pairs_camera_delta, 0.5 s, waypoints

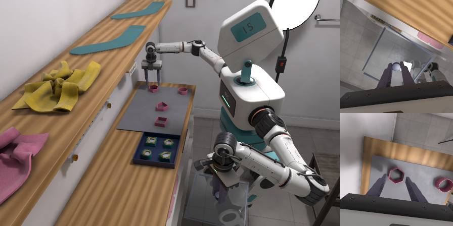R -116 -205 1807, 2 80 60, 99 6 -13, 68. L 177 301 949, 4 80 60, -41 -54 74, 29. Base. Camera 985, -3 -80 -60

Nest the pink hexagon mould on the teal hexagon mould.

R: position x=+1 y=+29 z=+23 rotation rx=+0.2 ry=+0.5 rz=-0.1 | L: position x=+0 y=-1 z=+0 grip=-10
